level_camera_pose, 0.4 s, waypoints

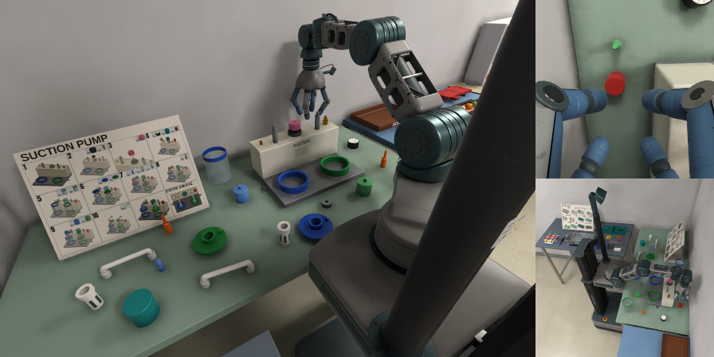R 131 381 946, -2 100 2, -35 2 -94, 53, tips 0 -36 158, 36 0 157, 0 36 157, -36 0 157. Base. Camera 534, -5 59 81, 100 9 0
R533595487498600502465502406053t500500500i500500500m500500500r500500500 B500500500

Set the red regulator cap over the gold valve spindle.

R531616491497600504468503405053
